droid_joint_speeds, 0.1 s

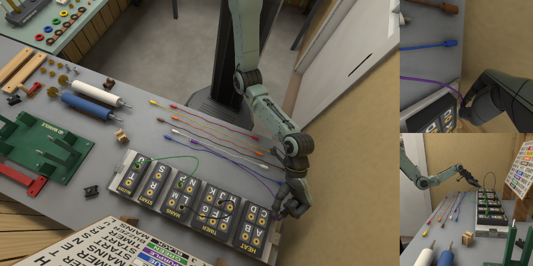R joints -49 26 85 -13 -62 -82, 614 484 83, 89 -11 -44, -12 88 -46, 0, tips 20 42 149, 21 71 151, 8 53 78, -14 50 69. Torso joints 606. Base. Camera 789 249 852, -36 -19 -91, -50 86 2

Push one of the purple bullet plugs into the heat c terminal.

[0.02, -0.02, -0.01, 0.02, 0.04, -0.02, 1.00, -0.009, -0.035, 0.008, 0.000, 0.019, 0.002, 0.000, 0.000, 0.000, 0.000, 0.000, 0.000, 0.000, 0.000, 0.000, 0.00]
